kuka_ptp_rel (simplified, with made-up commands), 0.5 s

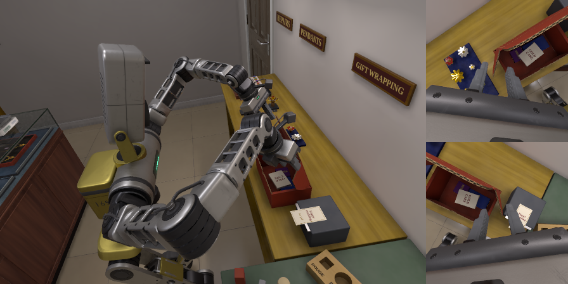R joints 130 34 -110 97 -78 67 20, 522 -103 210, 49 17 -85, 61 -77 20, 34. L joints 131 39 -112 97 -76 67 12, 526 139 211, 49 -17 -86, -64 -73 -22, 34. Torso joints 307. Base. Camera 321 -629 728, -2 80 -60, 99 -9 -14

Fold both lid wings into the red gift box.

R: PTP_REL {A1 -0.51, A2 -0.55, A3 0.12, A4 -1.55, A5 0.48, A6 0.04, A7 -2.14}
L: PTP_REL {A1 -0.09, A2 -0.10, A3 0.01, A4 -0.20, A5 0.01, A6 -0.02, A7 -0.10}
